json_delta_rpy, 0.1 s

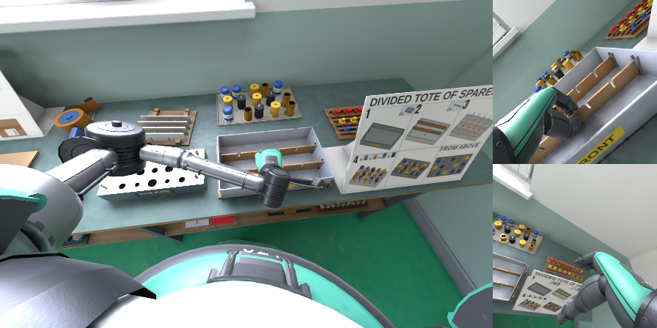R 417 -310 527, 0 0 -100, 100 0 0, 96, tips 15 -12 123, 21 106 124, 4 106 125, -13 107 122, -28 104 102. L 391 -28 39, 19 1 -98, -98 -9 -19, 0, tips 19 -44 122, 22 -60 126, 4 -58 123, -10 -40 66, -21 -39 60. Base. Head 8 53. Camera 109 10 520, 52 9 -85, 14 -99 -1

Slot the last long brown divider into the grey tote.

{"left": {"grip": 0.03, "index": {"index_x": 0.1, "index_y": -2.5, "index_z": -0.1}, "middle": {"middle_x": -0.1, "middle_y": -2.1, "middle_z": 0.6}}}
